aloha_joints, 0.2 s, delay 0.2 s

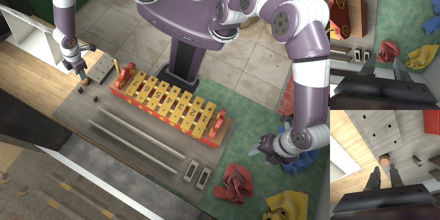R joints 14 38 27 90 0 18 1, 484 -296 871, 13 -4 -99, 26 97 0, 28. L joints 42 39 17 66 5 54 -44, 458 519 1007, 10 -1 -99, -1 100 -1, 50. Torso joints 737. Base. Camera 716 249 1675, -33 -14 -93, -50 87 5
[0.725, 0.677, 0.299, 1.150, 0.089, 0.943, -0.767, 0.53, 0.250, 0.662, 0.463, 1.569, -0.004, 0.307, 0.015, 0.30, 0.737, 0.000, 0.000, 0.000]

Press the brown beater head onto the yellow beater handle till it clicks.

[0.725, 0.678, 0.299, 1.150, 0.089, 0.944, -0.766, 0.53, 0.248, 0.666, 0.468, 1.569, -0.011, 0.291, 0.022, 0.30, 0.737, 0.000, 0.000, 0.000]
